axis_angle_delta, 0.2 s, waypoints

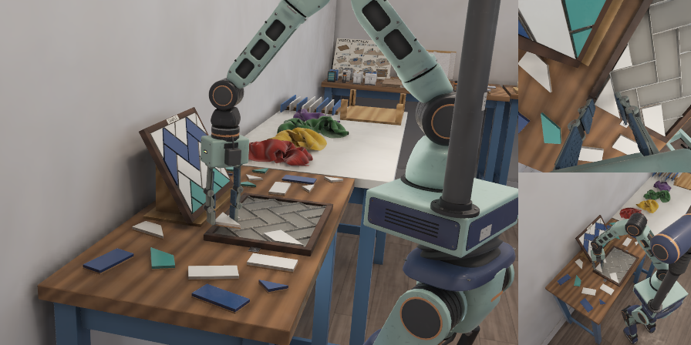R 414 270 62, 0 1 -100, -28 -96 -1, 46. Base. Camera -536 1175 554, 65 -70 -29, -72 -69 4

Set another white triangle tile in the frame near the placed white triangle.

position: 0.0 0.0 -0.6; rotation: -0.76 0.65 0.03 0.3; gripper: 4.0
base: 0.0 0.0 0.0
